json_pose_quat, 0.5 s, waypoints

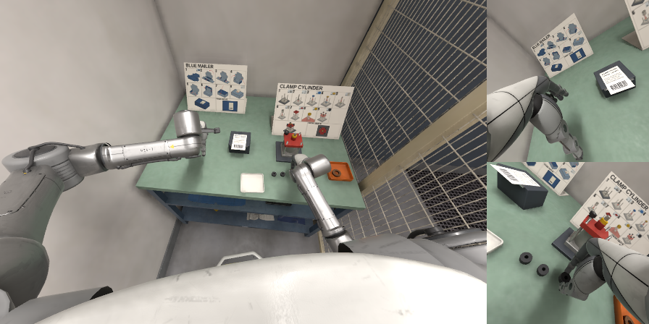R 530 -337 45, 0 0 -100, 99 -13 0, 10, tips 15 32 134, 16 69 136, 7 48 68, -11 47 60. L 643 82 209, 0 0 -100, -100 0 0, 104, tips 9 10 133, 25 -112 135, 6 -113 135, -11 -113 131. Base. Camera 127 -11 755, 57 -9 -82, -16 -99 0
{"right": {"position": [0.530, -0.337, 0.045], "rotation": [0.000, -0.750, -0.661, -0.001], "gripper": 0.010, "thumb": [0.015, 0.032, 0.134], "index": [0.016, 0.069, 0.136], "middle": [0.007, 0.048, 0.068], "ring": [-0.011, 0.047, 0.060]}, "left": {"position": [0.643, 0.082, 0.209], "rotation": [0.001, 0.707, -0.707, -0.001], "gripper": 0.104, "thumb": [0.009, 0.010, 0.133], "index": [0.025, -0.112, 0.135], "middle": [0.006, -0.113, 0.135], "ring": [-0.011, -0.113, 0.131]}, "base": [0.000, 0.000, 0.000]}

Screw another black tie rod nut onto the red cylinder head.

{"right": {"position": [0.558, -0.353, 0.161], "rotation": [-0.001, -0.526, -0.851, 0.000], "gripper": 0.000, "thumb": [0.015, 0.044, 0.131], "index": [0.018, 0.057, 0.132]}}
